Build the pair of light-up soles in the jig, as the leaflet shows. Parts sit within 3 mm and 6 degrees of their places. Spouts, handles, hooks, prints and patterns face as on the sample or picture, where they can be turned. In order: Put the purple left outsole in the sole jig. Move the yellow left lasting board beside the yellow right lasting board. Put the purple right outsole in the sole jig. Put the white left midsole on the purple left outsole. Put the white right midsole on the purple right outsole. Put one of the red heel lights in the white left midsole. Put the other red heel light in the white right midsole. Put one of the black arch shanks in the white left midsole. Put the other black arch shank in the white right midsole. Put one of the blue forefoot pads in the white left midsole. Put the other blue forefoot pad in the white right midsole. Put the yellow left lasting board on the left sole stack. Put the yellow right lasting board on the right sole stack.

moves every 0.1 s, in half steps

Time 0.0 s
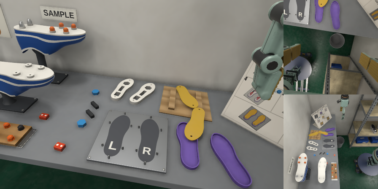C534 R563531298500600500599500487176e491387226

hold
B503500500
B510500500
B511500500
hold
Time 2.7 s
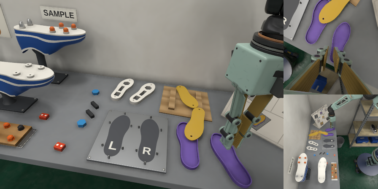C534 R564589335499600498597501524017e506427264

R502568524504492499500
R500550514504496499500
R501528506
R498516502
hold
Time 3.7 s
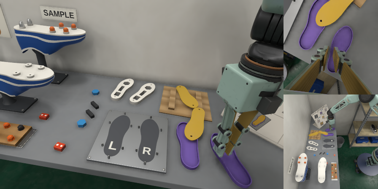C534 R564599337500600500596500527017e509436269

R502524498
R502530498
R500526500
R500520500
R500510500
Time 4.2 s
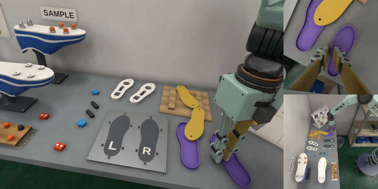C534 R564606337500600500596501527017e510440270

hold
hold
R500500500500500500483
hold
hold
hold
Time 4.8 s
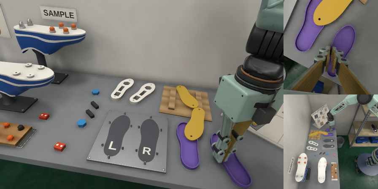C534 R564606337500600500596501527003e510440271

hold
hold
R500496500
R500488500
R498474500
R494460501
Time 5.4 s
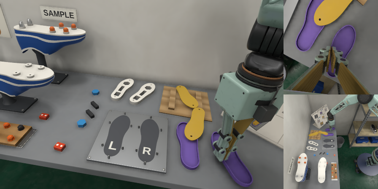C534 R564603337500600500596500527002e510438270

R481448505500502500500
R461442510500504500500
R434452517498508500500
R410470522498510500500
R397486525498510500500
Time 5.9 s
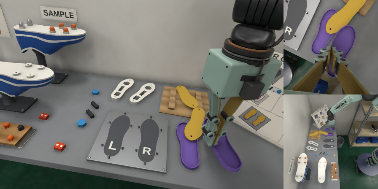C534 R551592341500600500598500522002e500427269

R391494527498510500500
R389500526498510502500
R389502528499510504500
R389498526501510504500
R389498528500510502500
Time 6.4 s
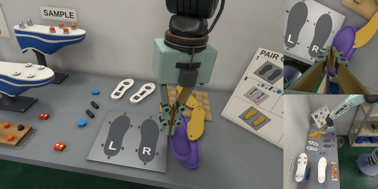C534 R522591348501600500599499512002e482421276

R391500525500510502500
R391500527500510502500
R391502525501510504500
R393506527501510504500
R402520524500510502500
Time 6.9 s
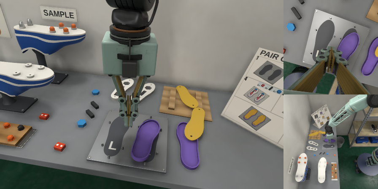C534 R493591355501600500600499503000e465419281

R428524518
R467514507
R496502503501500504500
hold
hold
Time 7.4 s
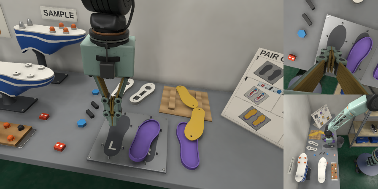C534 R483594357501600500600499500000e459420284

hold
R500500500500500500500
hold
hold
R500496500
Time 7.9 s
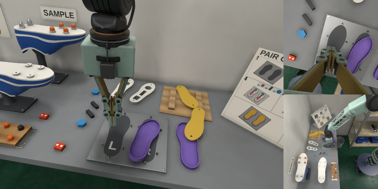C534 R483595357500600500600500500000e460420284

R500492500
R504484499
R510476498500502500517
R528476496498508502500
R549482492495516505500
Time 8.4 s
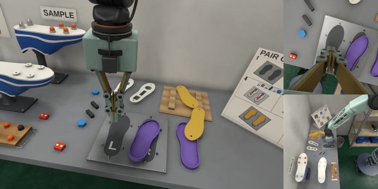C534 R486590357500600500600500498001e461418282

R567496491493524505500
R573508490493526505500
R561518490493520505500
R541526491496512503500
R518522497498506500500
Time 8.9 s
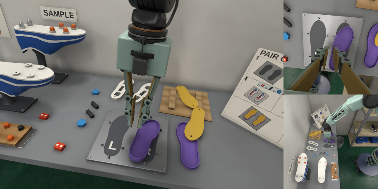C534 R501592354494600494598505479017e473425282

R506512499
R502506500
hold
hold
R500508500
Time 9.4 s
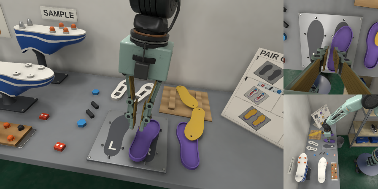C534 R502594354495600494598504479017e474426283

R500518498502500500500
R500528498502500502500
R499530496
R500528498
R500520498
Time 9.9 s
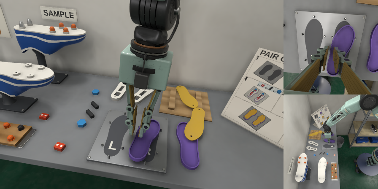C534 R502601354494600495598505479017e475429285

R500510498
R500506500
hold
R500502500500500502483
hold
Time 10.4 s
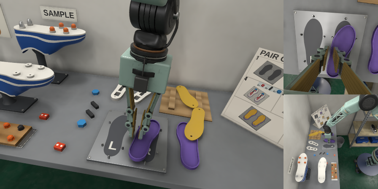C534 R502602354494600495598505479017e476430285

R500500500
hold
hold
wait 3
R500496500
R500490500
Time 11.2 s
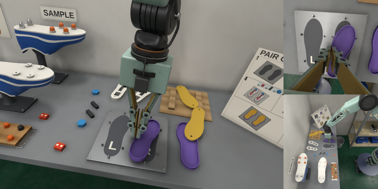C534 R502602354493600495598506479002e476430285

R500478500
R496466503
R483456505502496498500
R463456508503490495500
R435470512503482493500
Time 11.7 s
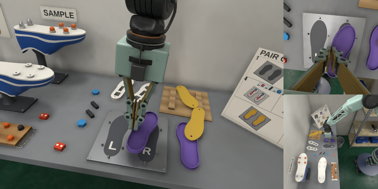C534 R498593355495600497598505482002e471423282

R417490515503478493500
R417514515503480493500
R431528511503484495500
R455536507504488499500
R478534503
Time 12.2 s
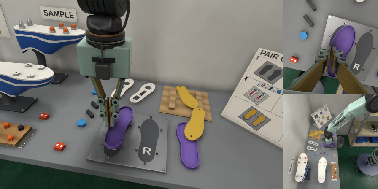C534 R480597358501600499600499498002e458422286

R492524501
R498514500
hold
hold
hold
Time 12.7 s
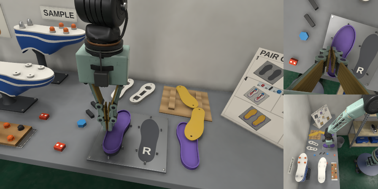C534 R479600358500600500600500499002e458424287

R500504500
R500510500
R500514500
R500516500
R500512500
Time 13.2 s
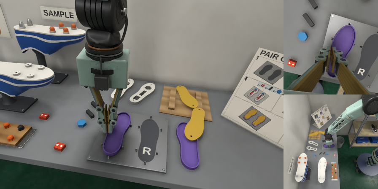C534 R479604358500600500600500499002e458425288

R500508500
R500502500
hold
hold
R500500500500500500511
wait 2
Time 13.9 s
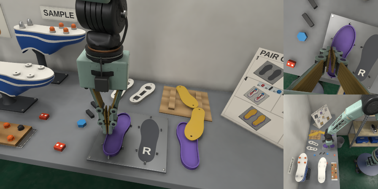C534 R479604358500600500600500499004e459426289

hold
hold
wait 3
R500496500
R500490500
R502478500
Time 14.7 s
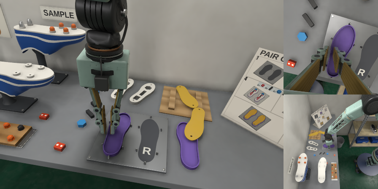C534 R479603358500600500600500499017e458426288

R504468501500500500540
R515456504500502498540
R532452509500504498540
R557458515500508498540
R578472522500510498530
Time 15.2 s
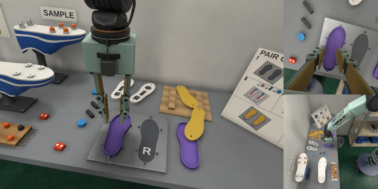C534 R486593360501600500600499496044e460421284

R594486528500512498500
R600496529502514498500
R604502528501514496500
R604500528501514496500
R602502530503514495500
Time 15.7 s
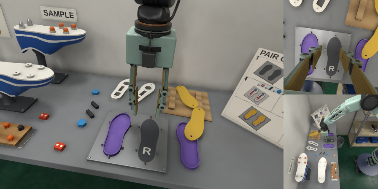C534 R512591367502600499599498484060e474429285

R604502530503514493500
R602502528503512493500
R602500530503512493500
R602502530505514493500
R600506529505514493500
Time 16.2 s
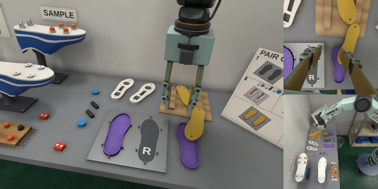C534 R539590375504600500596496472060e488443287

R591512526505510495500
R576518522503508495500
R555522516
R534522511
R517518505
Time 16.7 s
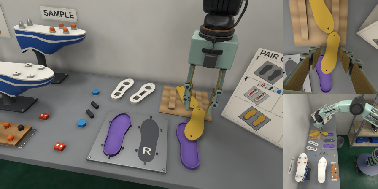C534 R556595379506600500594495466060e497457289

R505510503
hold
R500502500
hold
hold
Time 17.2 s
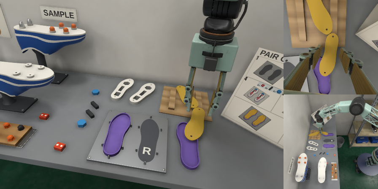C534 R557596380507600501594494466060e497457289

R500506500
R502514500
R502526500
R502530502
R502526502
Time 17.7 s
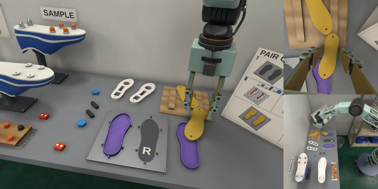C534 R557601380507600501594494466060e498460290

R502518502
R502508500
R500506500
hold
hold
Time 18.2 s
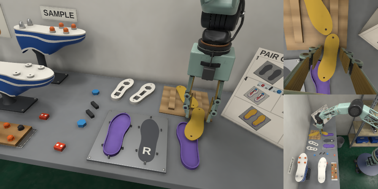C534 R558604380507600501594494466060e499462290

hold
R500500500500500500480
hold
hold
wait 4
R500500500500500500490
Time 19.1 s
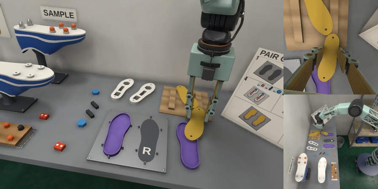C534 R558604380507600501594494466045e499462290

hold
hold
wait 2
R500496500
R500490500
R498476500500502500500
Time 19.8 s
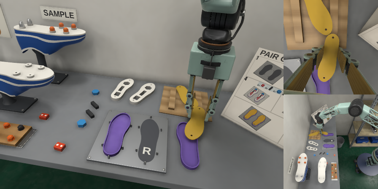C534 R558602380507600501594494466045e498461290

R496468501500506500500
R494462501502522502500
R492464503502540502500
R487470506503558504500
R483480511503570504500
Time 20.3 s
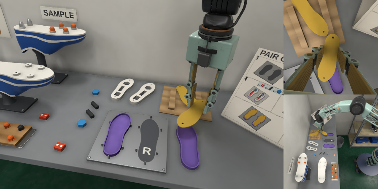C534 R555594381506600502577496436045e497456289

R482486513503576504500
R480488513503576504500
R480492513505576503500
R478496516505576503500
R478498516503576504500
